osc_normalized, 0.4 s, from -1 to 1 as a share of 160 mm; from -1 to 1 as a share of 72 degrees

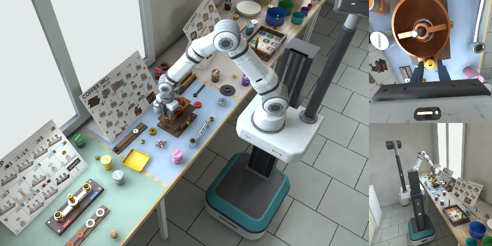R 300 -429 125, 0 0 -100, 10 100 0, 31. Base. Camera 1116 265 1410, -50 -36 -78, -59 81 0

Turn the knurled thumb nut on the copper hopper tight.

[0.001, 0.000, 0.016, -0.001, 0.000, 0.623, 0.43, 0.000, 0.000, 0.000]
